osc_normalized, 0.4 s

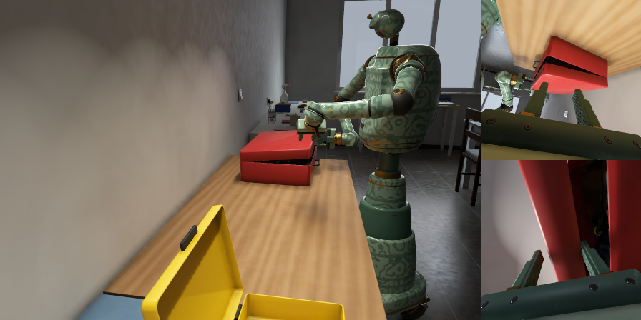R 341 -283 178, 98 -20 0, 0 0 -100, 63. L 445 273 290, 6 -77 -64, 100 8 0, 43. Base. Camera 635 1875 621, 6 -96 -26, -100 -6 -1

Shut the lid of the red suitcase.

[-0.048, 0.010, -0.044, 0.000, 0.000, 0.000, -0.14, 0.000, 0.000, 0.000, 0.000, 0.000, 0.000, 0.21, 0.000, 0.000, 0.000]
